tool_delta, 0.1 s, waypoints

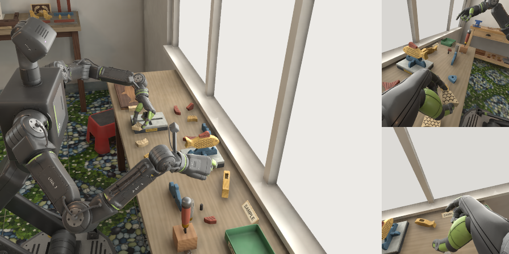R 72 827 1065, 11 69 72, 99 0 -15, 49, tips 15 3 124, 15 90 125, 6 44 74, -10 40 66, -21 39 60. L -194 967 1527, -35 72 -60, -85 2 52, 19, tips 14 -23 124, 15 -69 125, 7 -45 63, -10 -43 56, -22 -42 51. Base. Camera 1105, 2 54 84, 100 -4 0

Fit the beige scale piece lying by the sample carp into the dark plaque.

R501500500500500500499t500500500i501500500m500499500r500499500l500500500 L499501499500500499485t502487497i502513497m500501501r500500500l500500500 B480620463
